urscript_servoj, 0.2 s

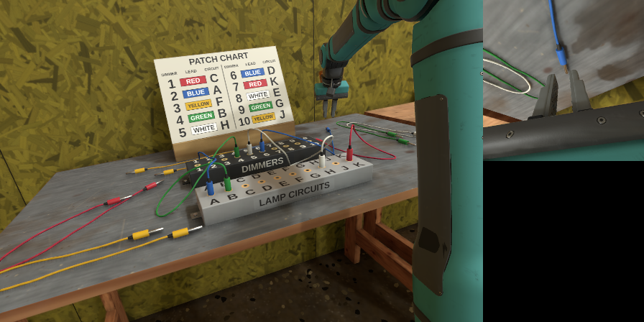R joints 35 11 95 -1 55 4, 697 -446 74, 26 -20 -94, 62 79 0, 18. Camera 4 355 312, 81 -46 -36, -53 -84 -11
servoj([0.6069, 0.1956, 1.6516, -0.0175, 0.9537, 0.0645])
rq_move(214)

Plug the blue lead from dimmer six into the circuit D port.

servoj([0.6049, 0.1895, 1.6646, -0.0267, 0.9272, 0.0698])
rq_move(190)
